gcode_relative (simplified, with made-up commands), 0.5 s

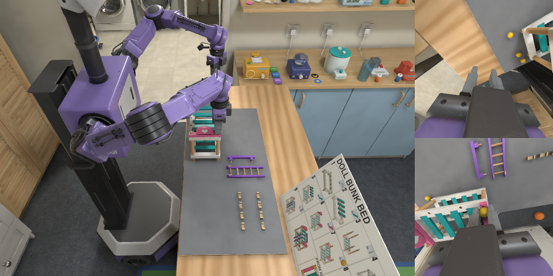R 474 -63 202, 0 0 -100, -1 -100 0, 20. L 480 320 190, 0 -1 -100, -66 -75 0, 30. Base. Camera 434 -801 926, 0 69 -72, 100 -1 -1

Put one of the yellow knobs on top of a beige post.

T1 G91 G1 X0.1 Y0.1 Z-6.9 A0.1 B0.0 C0.1 S0.0
